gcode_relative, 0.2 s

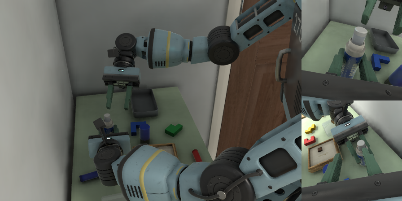R 522 -69 888, -9 85 -52, 100 10 -1, 44. L 544 -33 816, 36 -90 -25, -93 -38 0, 30. Base. Camera 261 620 1405, 19 -80 -57, -98 -22 -1

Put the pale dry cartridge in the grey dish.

T1 G91 G1 X12.9 Y-1.2 Z7.1 A6.9 B0.4 C-3.4 S43.5
T2 G91 G1 X0.0 Y0.0 Z0.0 A0.0 B0.0 C0.0 S0.0
